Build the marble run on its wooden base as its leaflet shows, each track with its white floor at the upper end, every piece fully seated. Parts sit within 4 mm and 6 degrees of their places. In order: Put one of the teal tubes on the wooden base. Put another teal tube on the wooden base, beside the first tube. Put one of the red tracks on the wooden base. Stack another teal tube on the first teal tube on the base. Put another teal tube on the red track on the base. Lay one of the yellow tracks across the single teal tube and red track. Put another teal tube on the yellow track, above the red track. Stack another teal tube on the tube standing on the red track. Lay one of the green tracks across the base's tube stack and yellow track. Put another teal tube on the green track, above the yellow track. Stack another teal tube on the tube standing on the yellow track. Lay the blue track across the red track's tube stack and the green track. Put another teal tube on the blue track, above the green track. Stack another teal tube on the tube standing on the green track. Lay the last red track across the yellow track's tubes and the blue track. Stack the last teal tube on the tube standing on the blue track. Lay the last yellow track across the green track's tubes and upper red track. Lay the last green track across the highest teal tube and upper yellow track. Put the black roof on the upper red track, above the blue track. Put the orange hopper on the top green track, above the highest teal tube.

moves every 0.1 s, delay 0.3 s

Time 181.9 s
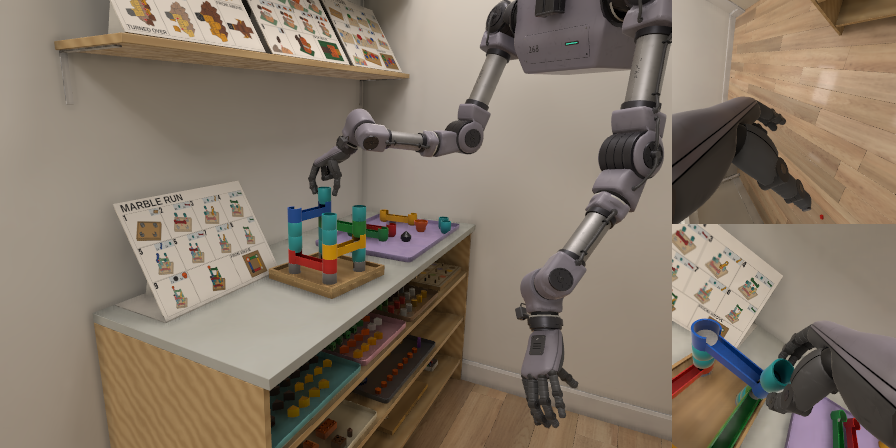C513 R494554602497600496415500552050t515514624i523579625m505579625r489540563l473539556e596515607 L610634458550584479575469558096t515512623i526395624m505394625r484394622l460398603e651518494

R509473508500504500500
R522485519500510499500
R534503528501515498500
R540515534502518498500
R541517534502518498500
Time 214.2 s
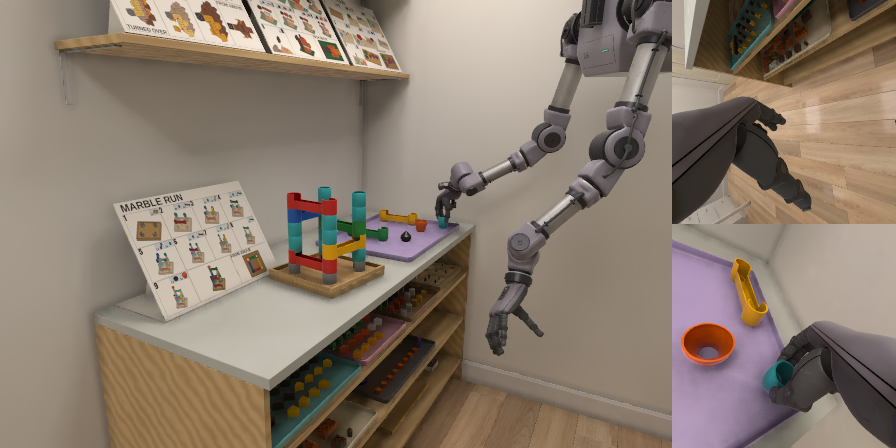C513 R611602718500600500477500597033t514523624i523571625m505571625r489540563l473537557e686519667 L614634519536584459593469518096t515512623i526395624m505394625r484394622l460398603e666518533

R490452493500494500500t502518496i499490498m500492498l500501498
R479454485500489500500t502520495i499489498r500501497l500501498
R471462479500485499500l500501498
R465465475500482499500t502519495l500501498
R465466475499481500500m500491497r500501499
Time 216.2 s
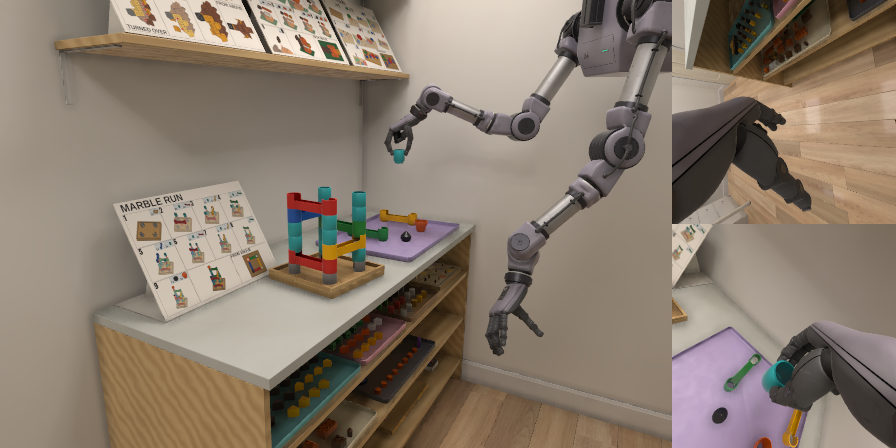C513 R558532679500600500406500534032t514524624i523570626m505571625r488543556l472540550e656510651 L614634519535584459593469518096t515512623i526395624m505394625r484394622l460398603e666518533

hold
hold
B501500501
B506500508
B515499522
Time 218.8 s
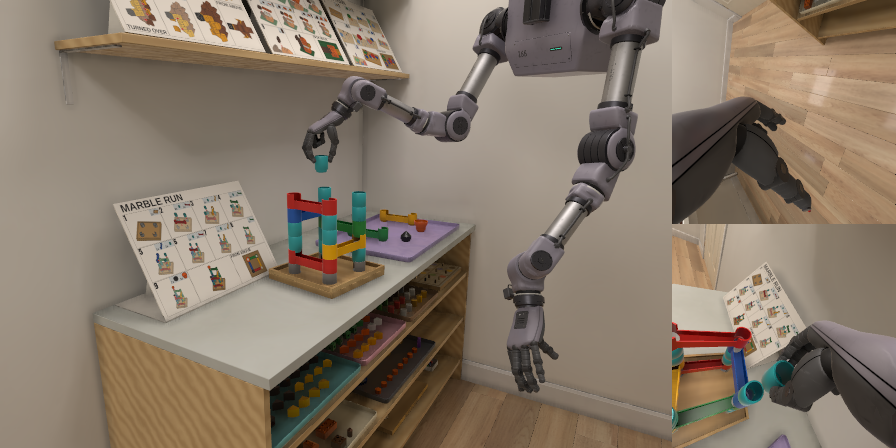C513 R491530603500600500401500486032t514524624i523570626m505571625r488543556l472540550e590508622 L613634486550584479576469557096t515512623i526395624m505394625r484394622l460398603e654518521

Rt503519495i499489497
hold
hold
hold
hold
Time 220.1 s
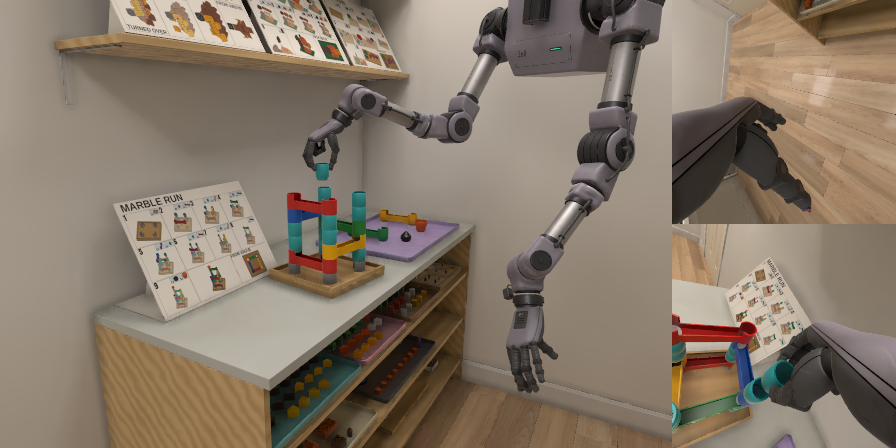C513 R492537602501600500401501486032t515523624i523570625m505570625r488543556l472540550e592510622 L613634486550584479576469558096t515512623i526395624m505394625r484394622l460398603e654518521

R501508501
R501506501
R500503500
hold
hold
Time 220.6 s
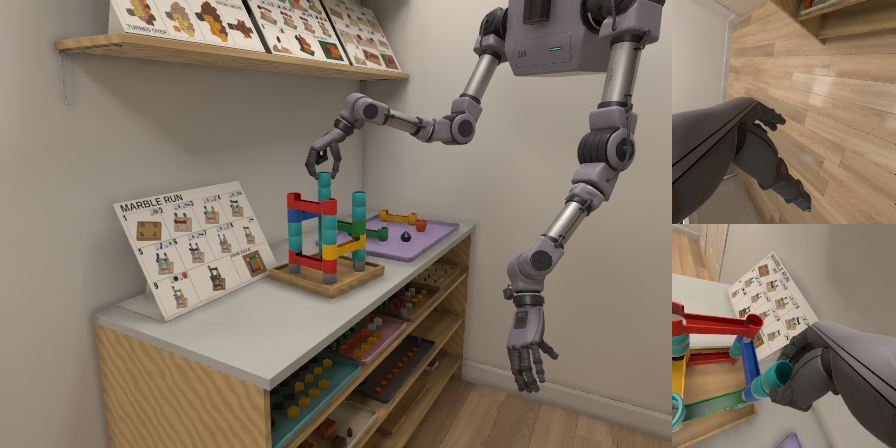C513 R493543602501600500401501486032t515523624i523570625m505570625r488543556l472540550e594511622 L613634486550584479576469558096t515512623i526395624m505394625r484394622l460398603e654518521

R500500500
Rt501514497i499492498m500494498
R500501500t500505499i500497499m500498499
R500502500t500499500i500501500m500501500
hold
Ri500501500m500501500
Rt500499500i500501500m500501500
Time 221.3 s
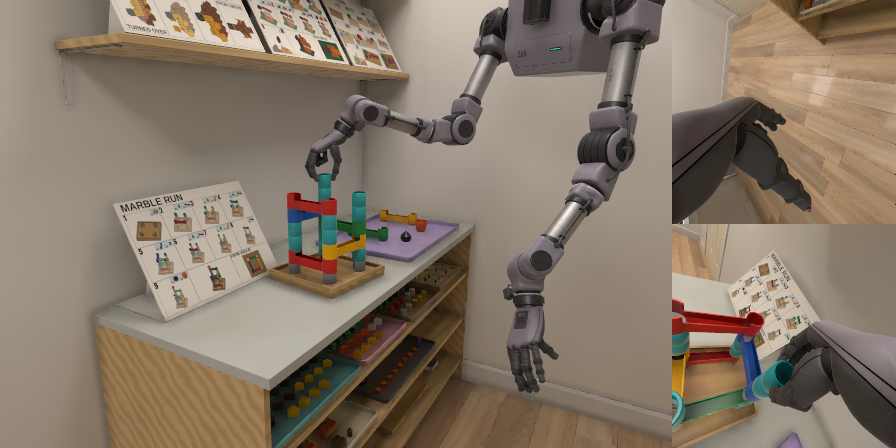C513 R493544602501600500401500486034t515522624i523571625m505571625r488543556l472540550e594511623 L613634486550584479576469558096t515512623i526395624m505394625r484394622l460398603e654518521

Rt500497500i500503500m500503500
Rt500493500i501507500m500508500r500499503l500499503
Rr500498506l500499504
Rm500504500r500498508l500499504
Rl500499505
R500499500r500500504l500499504
R500493500l500499504
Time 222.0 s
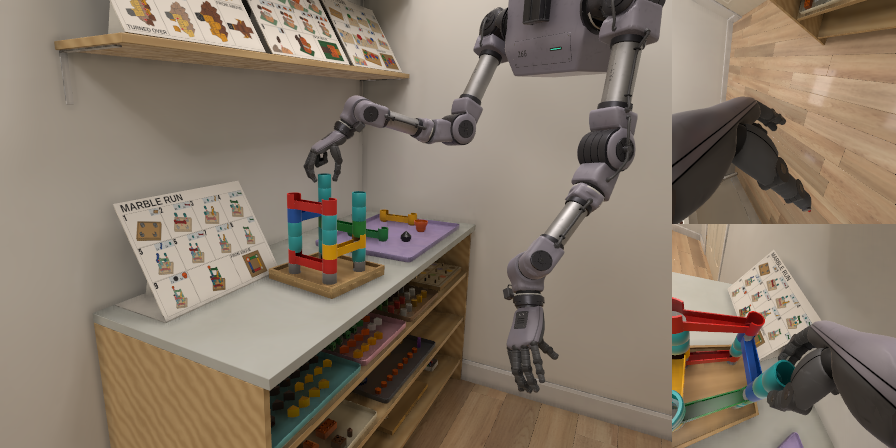C513 R493544602501600500401501486048t515516624i523578625m505579625r488541558l472539553e594511623 L613634486550584479576469558096t515512623i526395624m505394625r484394622l460398603e654518521

R500486501t500503500i500498500m500499500r500500502
R502476504500502500500t500505500i500495500m500496500
R505473511500505500500t500505500
R512484523500510500500i500496500m500496500
R518501534500515499500t500501500i500501500m500501500
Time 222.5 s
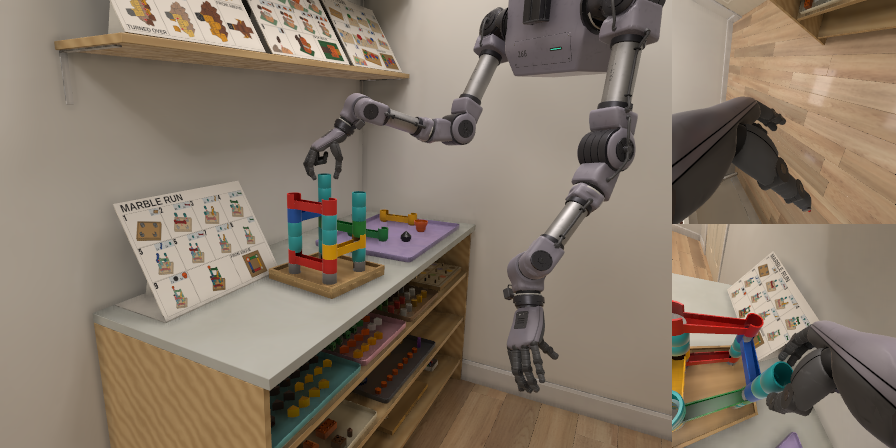C513 R493541602500600500401500486049t515515624i523579625m505579625r489540566l473538559e594510622 L613634486550584479576469558096t515512623i526395624m505394625r484394622l460398603e654518521

R522513540501518499500t500498500
R521516541501519500500t500501500i500499500m500499500
R521517540501519500500t500503500m500498500
R521517540501519500500t501510498i500494499m500495499r500500498l500500499
R522517540501518500500t500501500i500499500m500499500r500499500l500500501
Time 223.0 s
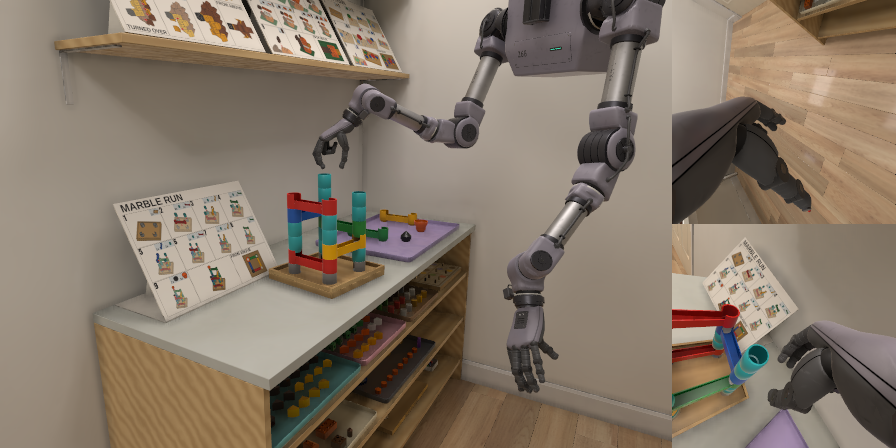C513 R500537614501600500400501505043t515519624i523576625m505577625r489540566l473538559e599514628 L613634486550584479576469558096t515512623i526395624m505394625r484394622l460398603e654518521

R521517541500518500500t500498500i500501500
R521517540500518500500m500501501r500500501l500500501
R521518541500519500500
R521517540501519500500
R522517541501519500500
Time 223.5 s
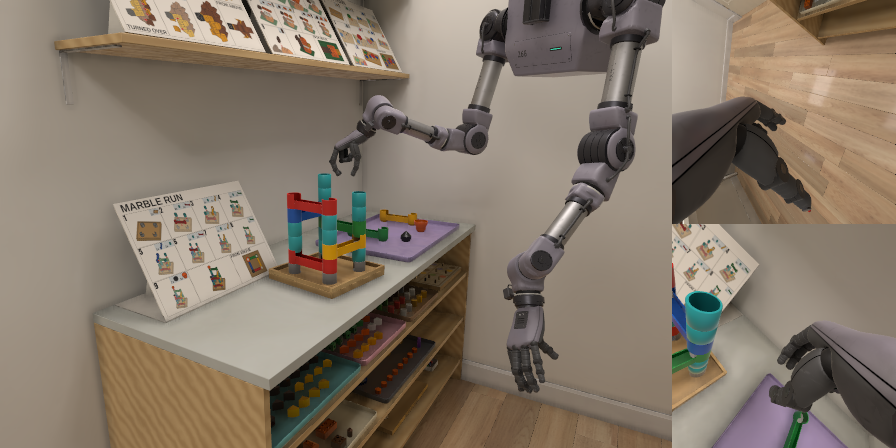C513 R511545635500600500407500537036t515522624i523573625m505574625r489540566l473538560e611519641 L613634486550584479576469558096t515512623i526395624m505394625r484394622l460398603e654518521

R522517541500519500500
R521517540500518499500
R521518540500518499500
R521517541501519500500
R521517540501518500500
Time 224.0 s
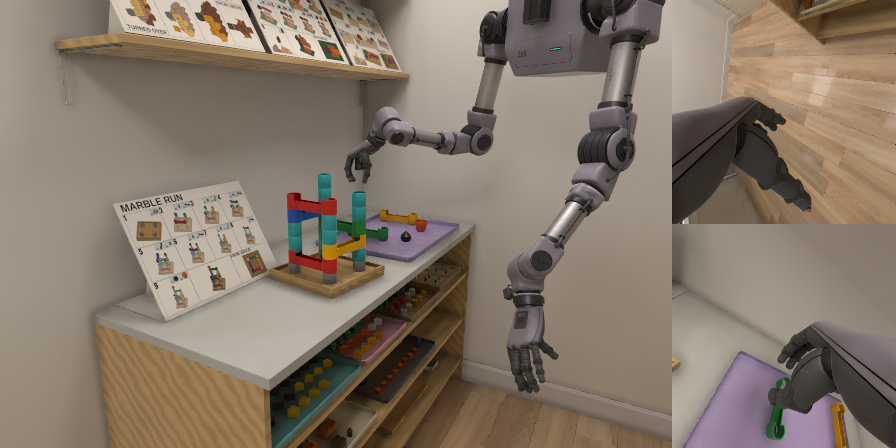C513 R522554656499600500425500566039t515520624i523574625m505574625r489540566l473538560e620520657 L613634486550584479576469558096t515512623i526395624m505394625r484394622l460398603e654518521

R521517540500518500500
R522517541500519500500
R522517541500519499500
R521517539500518499500
R521517540500518500500
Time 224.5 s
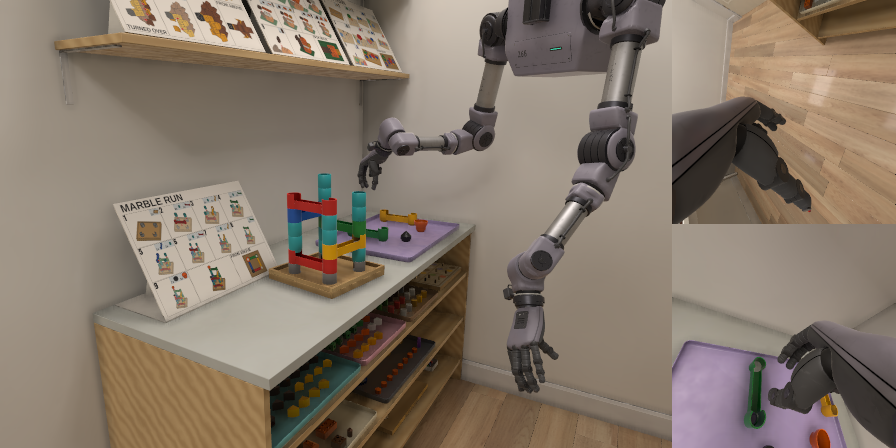C513 R534564679500600500453500588039t515520624i523574625m505574625r489540566l473538560e627516676 L613634485550584479576469558096t515512623i526395624m505394625r484394622l460398603e654518521

R521517541501519500500
R521516540501518500500
R521516540500519500500
R522517541500519500500
R521517540500518499500
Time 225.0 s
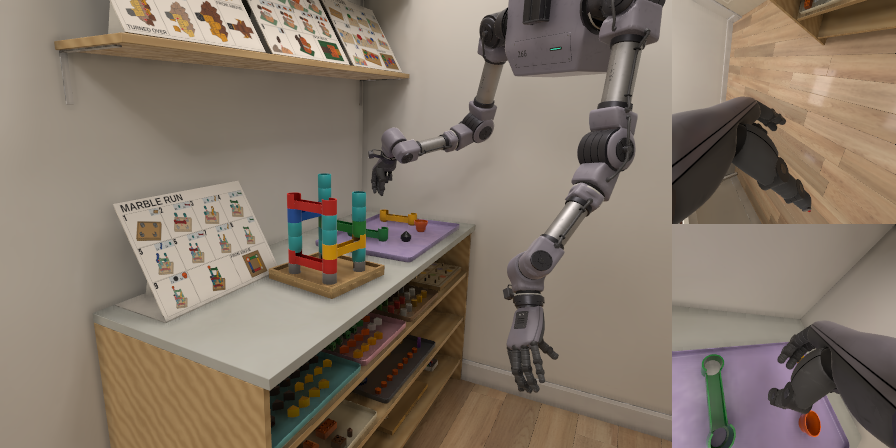C513 R544572697500600500481500598039t515520624i523574625m505574625r489540566l473538560e629511687 L613634486550584479576469558096t515512623i526395624m505394625r484394622l460398603e654518521

R521517541500518499500
R521516540500518500500
R522516540501519500500
R521516539501518500500
R520516539500518500500
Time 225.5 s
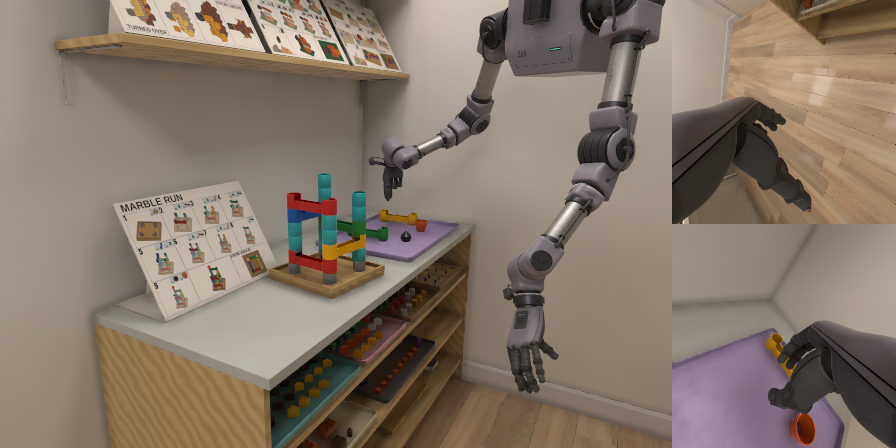C513 R555581718500600500514500599039t515520624i523574625m505574625r489540566l473538560e629504697 L613634485550584479576469558096t515512623i526395624m505394625r484394622l460398603e654518521

R518514535500516500500
R514510527500512500500
R510507517500508500500
R506505510500505499500
R502502504
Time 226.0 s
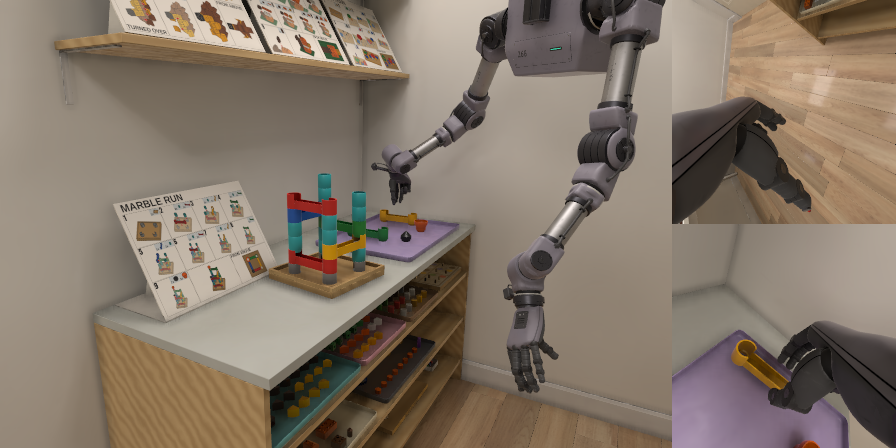C513 R565589738500600500544500590039t515520624i523574625m505574625r489540566l473538560e625500702 L613634486550584479576469557096t515512623i526395624m505394625r484394622l460398603e654518521

R500501501
R500500500501500500500
hold
hold
R501518503
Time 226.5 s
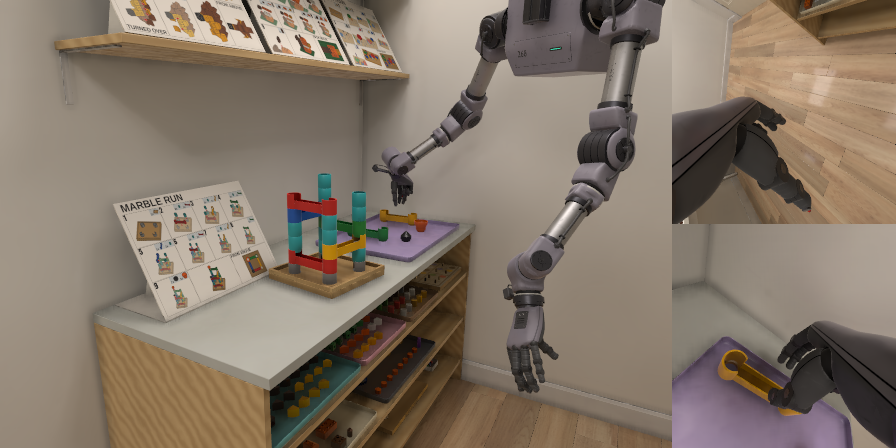C513 R568591743500600500551500586039t515520624i523574625m505574625r489540566l473538560e623500701 L613634485550584479576469558096t515512623i526395624m505394625r484394622l460398603e654518521

R502534505499501501500
R502539501
R501530500t500501500i500499500m500498500
R500520499t500504500i500496500m500495500
R500512499
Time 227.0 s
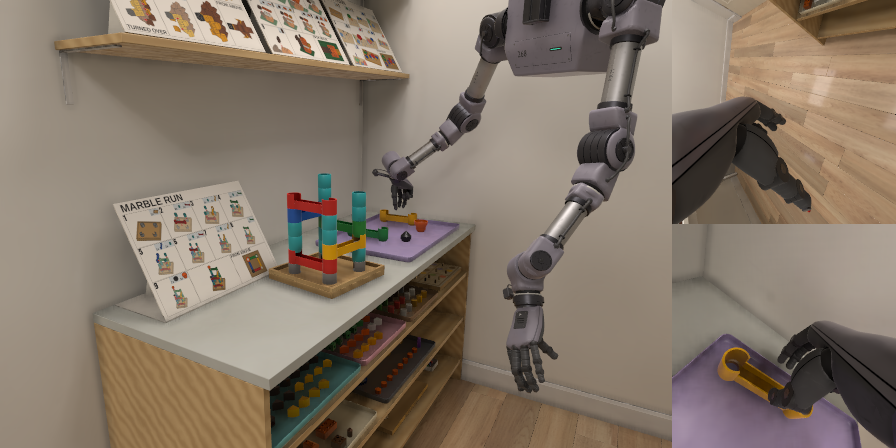C513 R568598744500600500552500585039t515520624i523574625m505574625r489540566l473538560e619504696 L613634486550584479576469557096t515512623i526395624m505394625r484394622l460398603e654518521

Rt500504500i500496500m500495500
Rt500503500i500496500m500495500
Rt500503500i500496500m500495500
Rt500503500i500496500m500495500
Rt500501500i500496500m500495500
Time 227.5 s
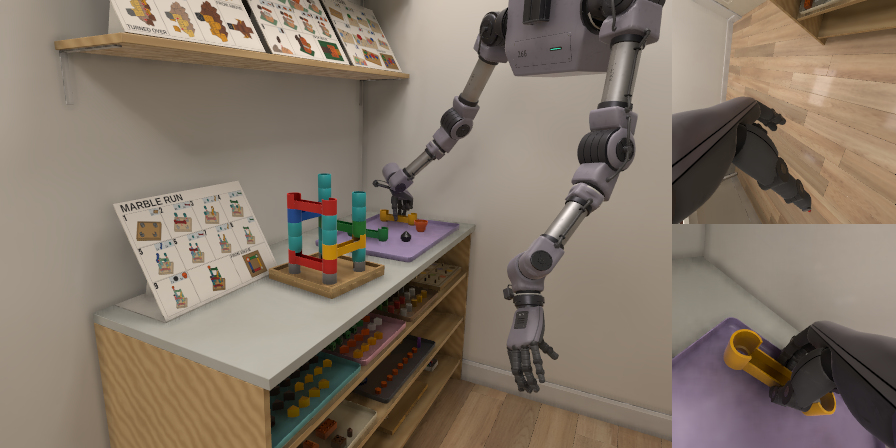C513 R569607744499600499552501585031t515524624i523570625m505569625r489540566l473538560e611508687 L613634485550584479576469558096t515512623i526395624m505394625r484394622l460398603e654518521

Rt500499500i500496500m500500499
Rt500499500i500495500m500501499
Rt500506499i500499500m500497499l500500499
Rt501515497i500497499m500493498r500500498l500500497
R501501500t502522494i500493497m500489497r500500497
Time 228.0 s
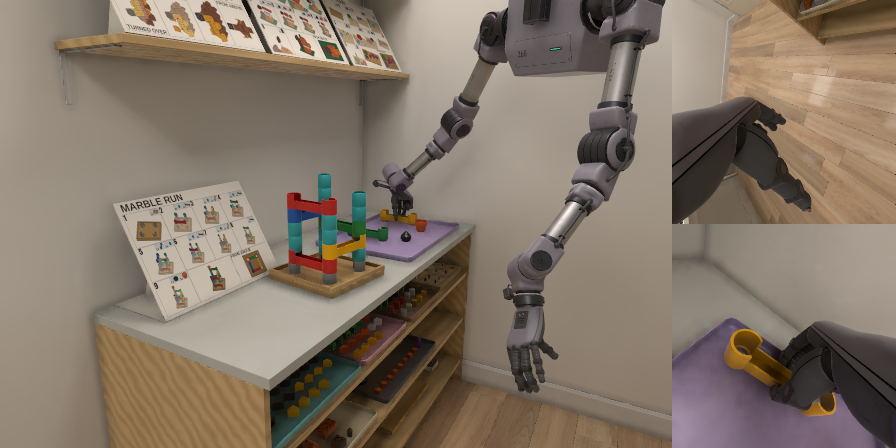C513 R569607744499600500552500585025t515524624i522565625m505564626r489540566l473538560e611508687 L613634486550584479576469558096t515512623i526395624m505394625r484394622l460398603e654518521

Rt502521494i499491497m500490496
Rm500489496r500500497l500500498
Rr500500497l500500498
Rl500500498
R500497500r500500497l500500498
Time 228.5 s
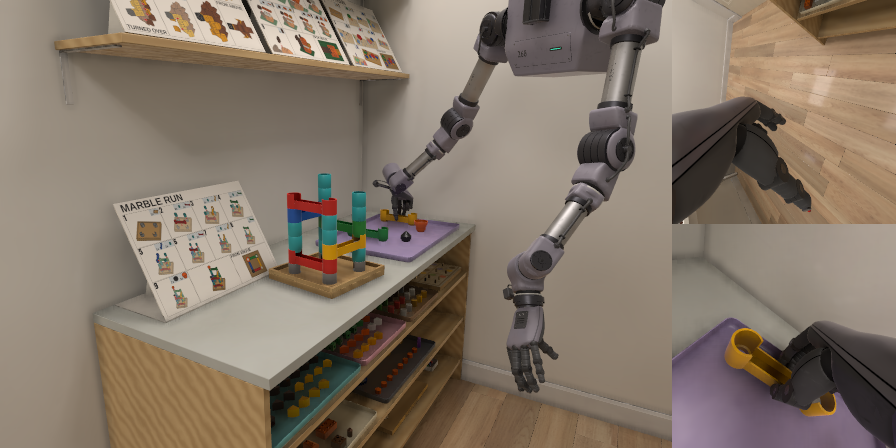C513 R569607744499600500552500585022t515527624i522564625m505563625r489540563l473538557e611508687 L613634486550584479576469558096t515512623i526395624m505394625r484394622l460398603e654518521

R500490501
R500479502r500501497l500501498
R500468502
R498458497500499500500
R493452490500496500500r500501499l500501498
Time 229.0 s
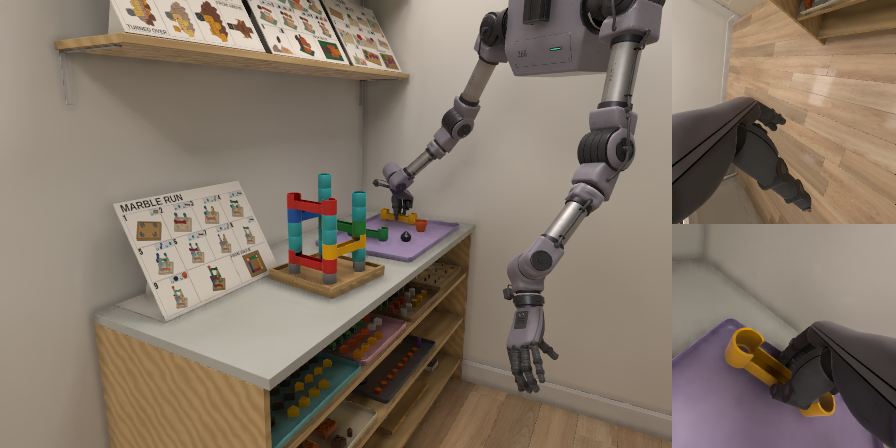C513 R569606744500600500552500585022t515527624i522564625m505563625r489540559l473538554e613508689 L613634485550584479576469558096t515512623i526395624m505394625r484394622l460398603e654518521

R486455478499492499500
R479464465499488499500
R475472456499485500500r500501499l500501499
R473475453499484500500
R472475453499483500500
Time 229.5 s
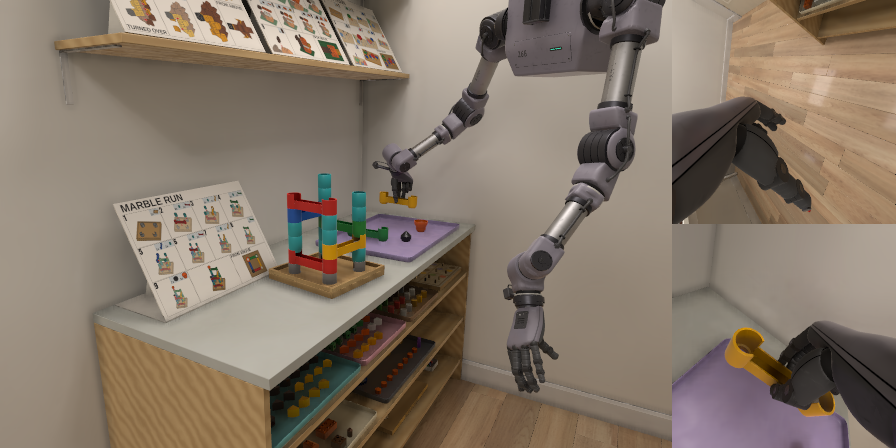C513 R565584738500600500546500589022t515527624i522564625m505563625r488542557l472539551e626496706 L613634486550584479576469558096t515512623i526395624m505394625r484394622l460398603e654518521

R472475454500484500500
R472475454500484500500
R473476454500484500500
R473475455500484500500
R473475455500484500500
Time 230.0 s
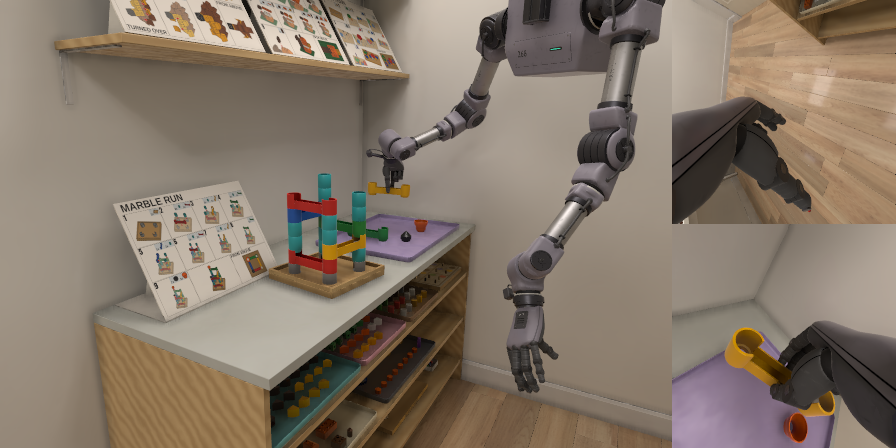C513 R552570715500600500519500598022t515527624i522564625m505563625r488543556l472540551e626502699 L613634486550584479576469558096t515512623i526395624m505394625r484394622l460398603e654518521

R472475454499484500500
R473475454499484500500
R473475454500483500500
R474475455500484500500
R473475454500484501500
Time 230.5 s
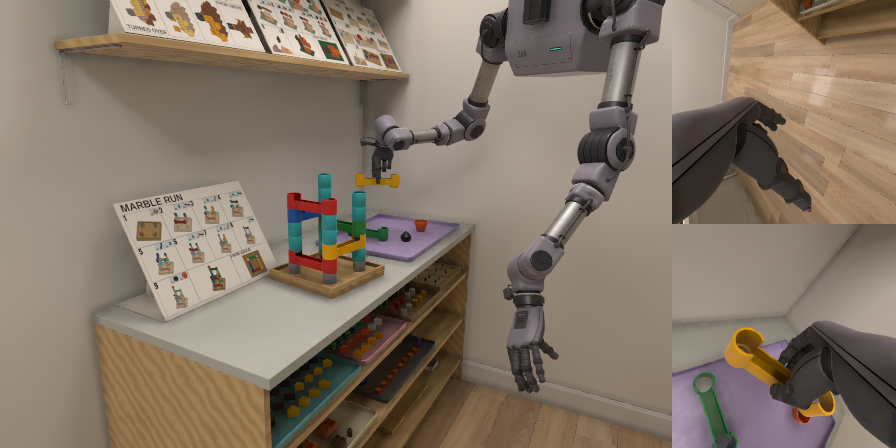C513 R540559694500600500493500600022t515527624i522564625m505563625r488543556l472540551e622510687 L613634486550584479576469558096t515512623i526395624m505394625r484394622l460398603e654518521

R473475454500484501500
R473476454500484500500
R473475454500484500500
R473474454500483500500
R474475456500484500500
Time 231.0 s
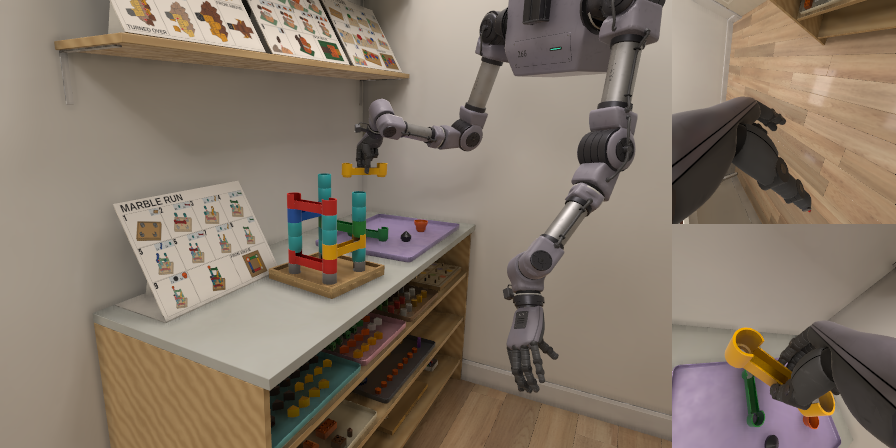C513 R526546671500600500465500594022t515527624i522564625m505563625r488543556l472540551e613518664 L613634486550584479576469558096t515512623i526395624m505394625r484394622l460398603e654518521

R477478460500486501500
R481482468499489501500
R489490480499493500500
R495495491
R499499498500499500500
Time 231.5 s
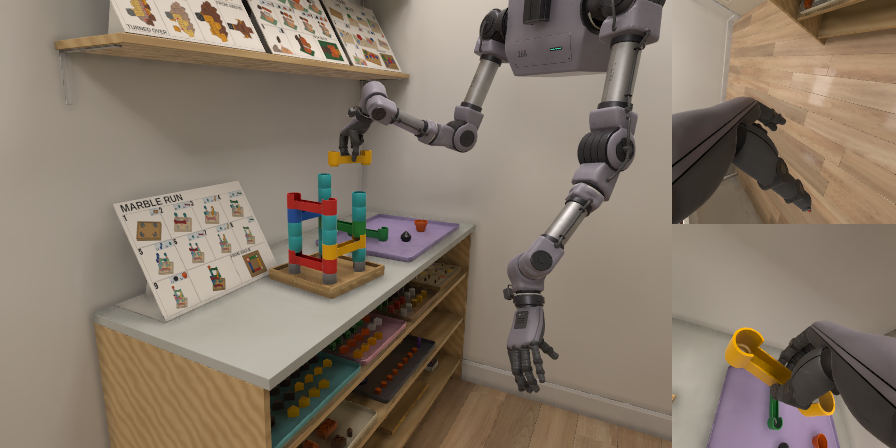C513 R512533648500600500441500580022t515527624i522564625m505563625r488543556l472540551e601517642 L613634486550584479576469558096t515512623i526395624m505394625r484394622l460398603e654518521

hold
Rm500488495
B501503502
B505513508
B512527516
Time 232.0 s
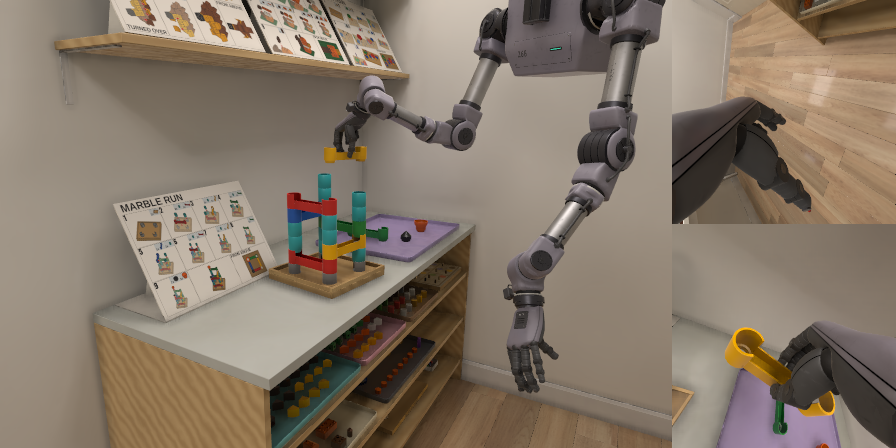C513 R510531643500600500435500576022t515527624i522564625m505563625r488543556l472540551e599516637 L613634486550584479576469558096t515512623i526395624m505394625r484394622l460398603e654518521

B518541524
B522550530
B523556534
B524556534
B522553532
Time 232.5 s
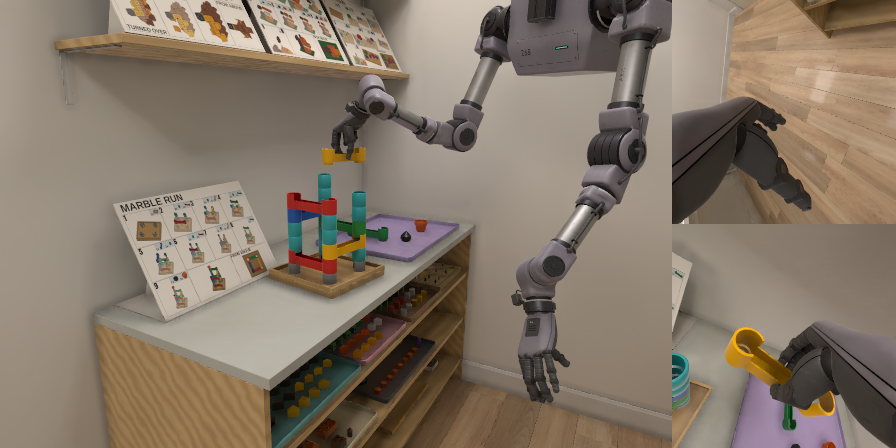C513 R507531627500600500432500574022t515527624i522564625m505563625r488543556l472540551e597516625 L617634474551584481573469560096t515512623i526395624m505394625r484394622l460398603e656518511

B519544527
B514532520
B508518511
hold
hold
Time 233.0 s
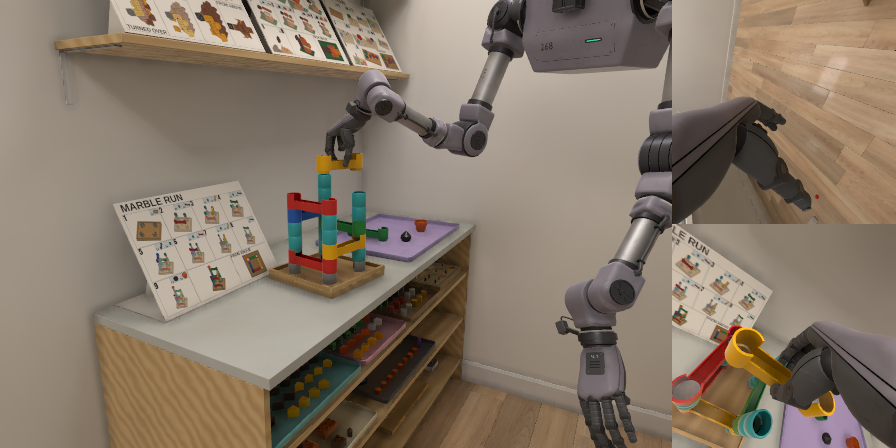C513 R504531579500600500425500566022t515527624i522564625m505563625r488543556l472540551e594516588 L631634439553584487566469569096t515512623i526395624m505394625r484394622l460398603e666518482

hold
hold
hold
hold
hold
